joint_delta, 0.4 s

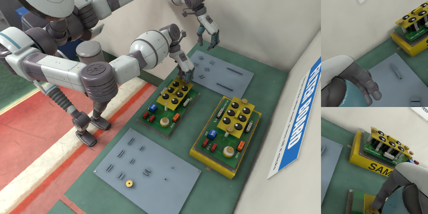R joints 136 -2 -96 89 64 -99 110, 722 258 895, 3 -2 -100, 94 -35 4, 10, tips 21 38 153, 23 82 155, 9 55 88. L joints 148 81 -99 108 79 -67 30, 726 486 976, 1 -1 -100, -100 0 -1, 29, tips 22 -33 153, 34 -82 155, 9 -83 154. Torso joints 271. Base. Camera 1031 -476 1721, -31 50 -81, 84 54 2

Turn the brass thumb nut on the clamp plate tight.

R500499500499500500500499t485502500i514498500m500500500 L500500500500500500500501t500500500i500500500m500500500 B500500500
